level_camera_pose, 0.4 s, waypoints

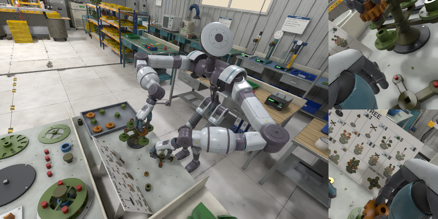R -52 681 740, 3 100 -5, -71 -1 -71, 19, tips 22 37 153, 34 77 155, 9 76 154. L 79 818 639, 0 100 0, 99 0 -12, 51, tips 21 -22 153, 34 -93 155, 9 -94 154. Base. Camera 1643, 7 57 82, 99 -12 0
R487670435503600495429499429019t500500500i500500500m500500500 L520705410500600500599500488051t500500500i500500500m500500500 B500500500

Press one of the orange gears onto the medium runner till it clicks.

R475661434502600495429498429029t500494500i500508500m500507500 L520705410499600500599501488051m500499500
